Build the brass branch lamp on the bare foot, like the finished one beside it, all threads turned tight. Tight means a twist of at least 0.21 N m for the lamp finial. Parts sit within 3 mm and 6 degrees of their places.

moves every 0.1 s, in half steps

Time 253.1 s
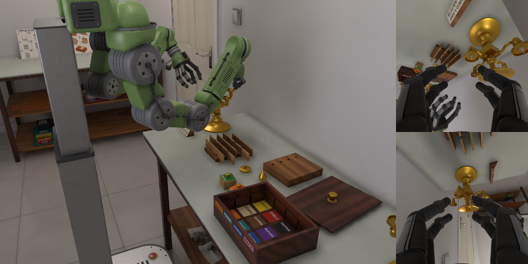C525 R525610596496574567400500493041t519471647i518528647m482528647r482472647e484613513 L486614632552580471549500587058t518537647i518463646m482463647r482537646e420601591

R523518379498524501500 L573452417504484505500
R523518379498524501500 L577474412502484506500
R523518379498524501500 L576496410502484506500
R522520380498526501500 L569518408504484505500
R523520382498526501500 L563534407504488505500
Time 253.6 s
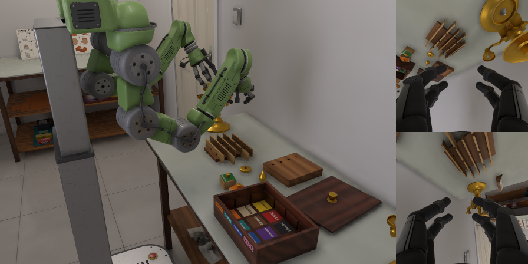C525 R531615564511574567401500517041t519471647i518528647m482528647r482472647e475621495 L506610608550584482535499594058t518537647i518463646m482463647r482537646e427605584

R522518380498526501500 L557546409501508502500
R522518380498524501500 L551552411499528498500
R523518382500524500500 L545560413499540498500
R523520382499524498500 L541566413498542497500
R523520382497522500500 L536570414498540497500
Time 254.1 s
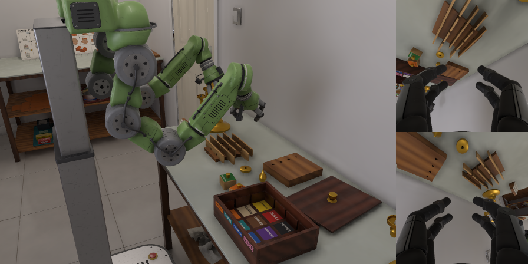C525 R537620532526573563408500538041t519471647i518528647m482528647r482472647e465625483 L520625584544585471555499583058t518537647i518463646m482463647r482537646e432614579

R521518386498520501500 L535570415496540498500
R518516398498518501500 L533572416497540500500
R516514414498514501500 L530574416499538498500
R513510436498510501500 L529578417498536497500
R509506454499508498500 L527578418498534497500
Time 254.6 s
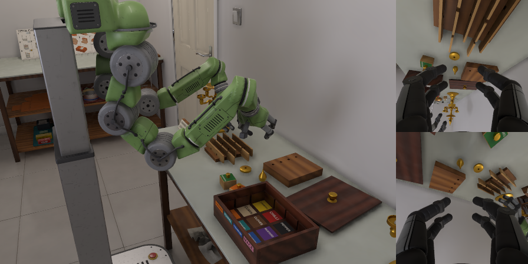C525 R542624507534574558414499551041t519471647i518528647m482528647r482472647e461625478 L529645560532584456581500559058t518537647i518463646m482463647r482537646e438620575

R503504473 L526576420498532497500
R501500487500502500500 L524574424498530497500
R499498496 L521566433499526498500
L516556444499520498500
L512542459499512498500
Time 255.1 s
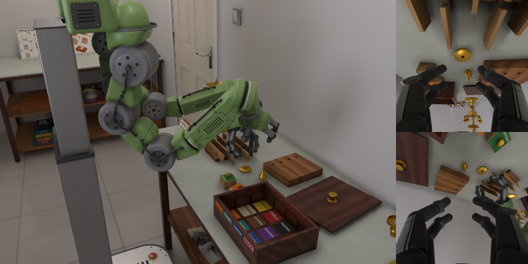C525 R543624503535574557415499553041t519471647i518528647m482528647r482472647e461625477 L535663539520583449593500537058t518537647i518463646m482463647r482537646e446623571

L507528473499508498500
R496498501 L504516485
L501508494
hold
Re507506500
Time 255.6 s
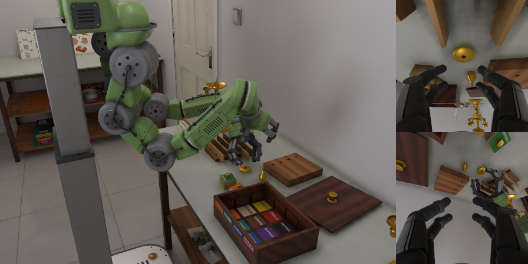C525 R543624503535574557415499553041t519471647i518528647m482528647r482472647e461625477 L536668535519583448594500533058t518537647i518463646m482463647r482537646e448623569

hold
hold
hold
hold
R497500502 L497500502
R496500505 L495500504
